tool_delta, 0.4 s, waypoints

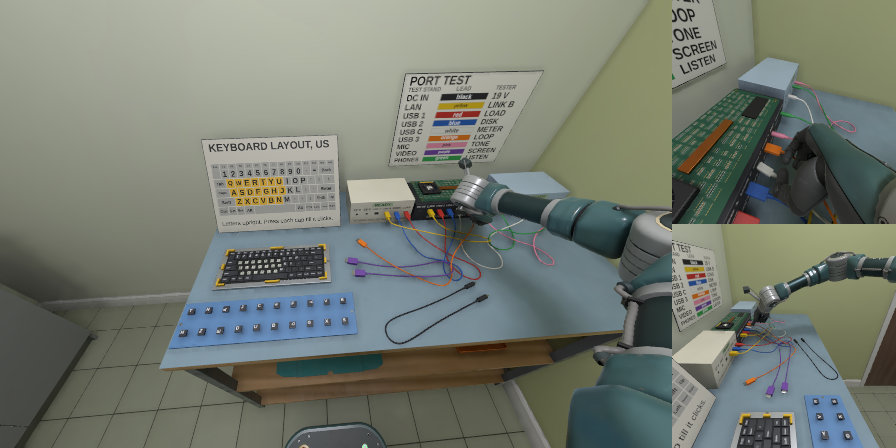R 429 509 553, -4 88 48, 100 3 3, 0, tips 18 36 107, 19 57 108, 7 43 74, -10 40 66, -22 39 59. Base. Head -4 45. Camera 572, 0 71 70, 100 0 0

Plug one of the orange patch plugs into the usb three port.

R494494523501500500501t501504497i501494497m500500498r500500498l501500498 B500500500
